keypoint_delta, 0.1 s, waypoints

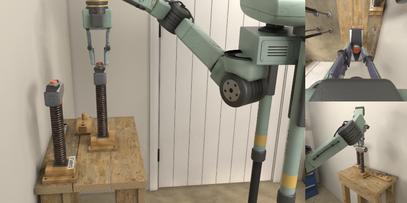R -160 247 1093, 0 100 0, -99 0 -13, 27. Base. Camera 536, 0 33 94, 100 0 0

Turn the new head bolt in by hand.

R499500500486501529516501472 B500500500
